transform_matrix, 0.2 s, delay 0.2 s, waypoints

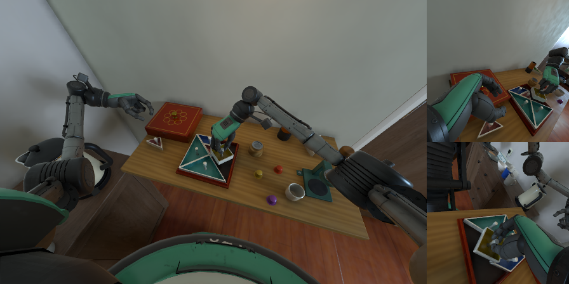R 432 21 95, -2 1 -100, -56 83 2, 6, tips 15 36 124, 24 56 125, 6 57 125, -11 42 56, -22 42 51. L 506 341 173, -33 -75 -57, -92 40 0, 30, tips 15 -24 124, 23 -69 125, 7 -69 126, -10 -41 66, -21 -39 59. Base. Head 8 48. Camera 95 11 543, 63 9 -77, 13 -99 -1
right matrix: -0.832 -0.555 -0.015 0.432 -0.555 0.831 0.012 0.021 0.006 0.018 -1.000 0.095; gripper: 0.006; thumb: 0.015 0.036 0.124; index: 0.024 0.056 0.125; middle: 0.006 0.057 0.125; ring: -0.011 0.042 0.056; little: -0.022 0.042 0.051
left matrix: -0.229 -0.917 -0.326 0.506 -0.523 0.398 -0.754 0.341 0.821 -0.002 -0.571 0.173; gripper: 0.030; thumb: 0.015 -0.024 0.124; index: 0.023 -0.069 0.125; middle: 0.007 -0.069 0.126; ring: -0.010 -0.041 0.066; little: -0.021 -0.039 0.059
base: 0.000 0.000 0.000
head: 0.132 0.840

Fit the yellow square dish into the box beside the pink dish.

right matrix: -0.836 -0.548 -0.013 0.432 -0.548 0.836 -0.005 0.021 0.014 0.003 -1.000 0.089; gripper: 0.000; thumb: 0.016 0.047 0.121; index: 0.023 0.050 0.123; middle: 0.006 0.051 0.122; ring: -0.011 0.043 0.056; little: -0.021 0.041 0.051
left matrix: -0.228 -0.919 -0.322 0.505 -0.529 0.395 -0.752 0.341 0.818 -0.001 -0.576 0.172; thumb: 0.015 -0.025 0.124; middle: 0.007 -0.068 0.126; ring: -0.010 -0.041 0.065
head: 0.148 0.836
